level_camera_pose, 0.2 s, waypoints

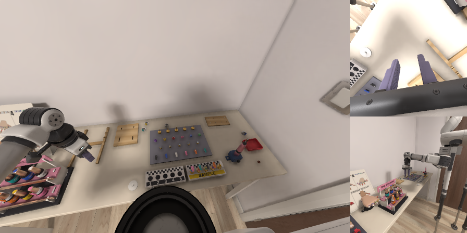R -364 457 224, 0 100 0, -92 0 40, 36. Base. Head -10 45. Camera 628, 0 71 71, 100 0 0
R409614306500600500408500540036 B500500500 E500500

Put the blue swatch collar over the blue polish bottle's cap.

R425616312501600500418501557036
